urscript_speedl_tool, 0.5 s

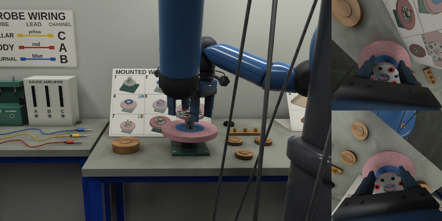R 123 242 862, -2 100 1, -68 -1 -73, 67. L 49 241 931, 3 100 -2, 68 -1 73, 65. Base. Camera 379, 0 25 97, 100 -1 0

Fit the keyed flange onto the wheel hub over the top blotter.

speedl(in_tool([0.003, 0.001, 0.052, 0.01, 0.00, 0.03]), a=5) # right
rq_move(77) # right
speedl(in_tool([0.003, 0.001, 0.052, 0.00, 0.01, 0.02]), a=5) # left
rq_move(83) # left
set_base([0.000, 0.000, 0.000])
